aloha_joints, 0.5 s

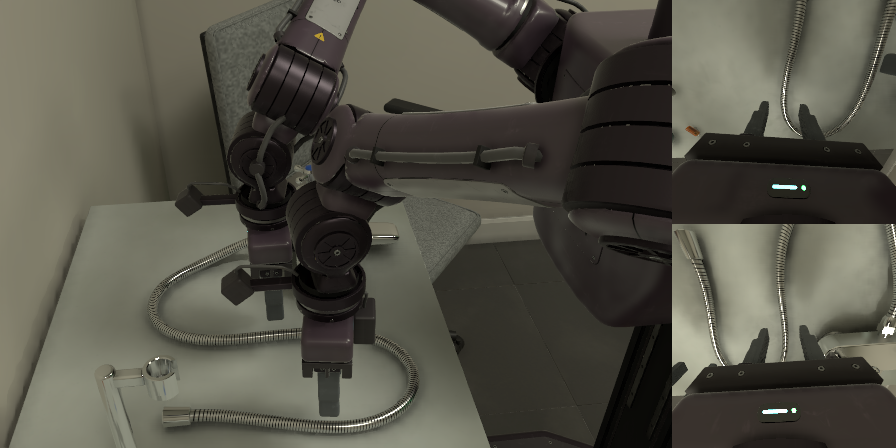R joints 122 13 -118 96 -66 28 171, 477 -35 74, 0 0 -100, 1 -100 0, 44. L joints 134 27 -129 117 -59 27 -14, 423 118 76, 0 0 -100, -15 -99 0, 43. Torso joints 594. Camera 469 597 624, -9 -81 -57, -99 11 0
[2.337, 0.476, -2.245, 2.047, -1.024, 0.471, -0.246, 0.39, 2.125, 0.234, -2.067, 1.682, -1.156, 0.494, 2.983, 0.40, 0.594]

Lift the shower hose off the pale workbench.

[2.183, 0.481, -2.241, 2.029, -1.019, 0.327, -0.254, 0.29, 1.993, 0.234, -2.063, 1.666, -1.145, 0.371, 2.967, 0.31, 0.595]
